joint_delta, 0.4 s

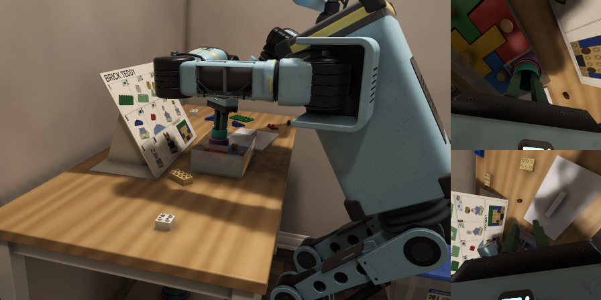R joints 116 51 -68 141 -105 95 -51, 424 -172 178, 43 12 -90, -60 -70 -38, 29. L joints 118 13 -89 103 -95 92 150, 439 -10 75, 1 1 -100, 87 -50 0, 21. Torso joints 330. Base. Camera -88 1013 395, 42 -85 -32, -89 -46 7

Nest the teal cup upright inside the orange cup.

L492500493499490493499503
